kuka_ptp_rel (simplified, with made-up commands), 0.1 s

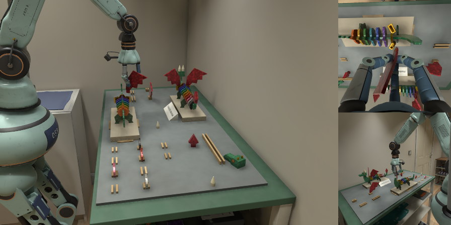R joints -17 16 114 -4 46 -44, 407 116 169, -1 -3 -100, 45 89 -3, 2, tips 0 -12 146, 5 5 145, -7 5 144. Torso joints 310. Base. Camera 449 -1036 514, 11 91 -39, 99 -11 1

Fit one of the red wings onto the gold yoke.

PTP_REL {A1 0.24, A2 -0.41, A3 0.49, A4 0.07, A5 -0.28, A6 -0.55}
GRIP(0.0)
